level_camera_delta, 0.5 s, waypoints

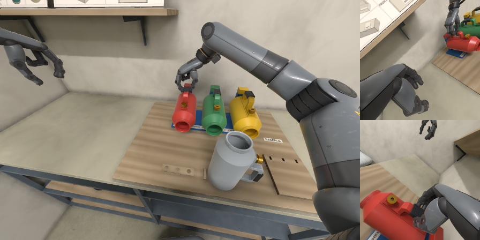R 30 267 526, 0 100 0, -99 0 12, 22, tips 16 27 123, 25 65 124, 6 66 124, -14 43 57. L -406 148 373, 0 100 0, -34 0 -94, 39, tips 17 -19 123, 26 -74 124, 6 -75 124, -13 -40 67. Base. Head -5 41. Camera 488, 0 66 75, 100 0 0

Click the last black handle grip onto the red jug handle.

R500523501499501499485t508550472i498473488m500474486r500499500 L500501502500500500501t500501500i500500500m500500500r500500499 B500500500 E500500
